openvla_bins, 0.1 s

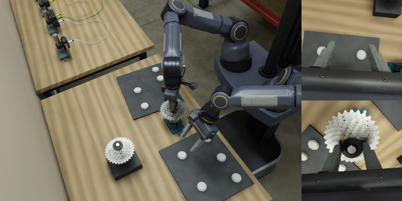R 100 9 1189, 9 61 78, -29 77 -57, 40. L 143 154 1011, -42 74 53, -45 -68 58, 59. Base. Camera 1123, -8 -62 -78

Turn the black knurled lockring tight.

128 128 128 131 153 159 69 128 128 128 128 128 128 138 128 128 128
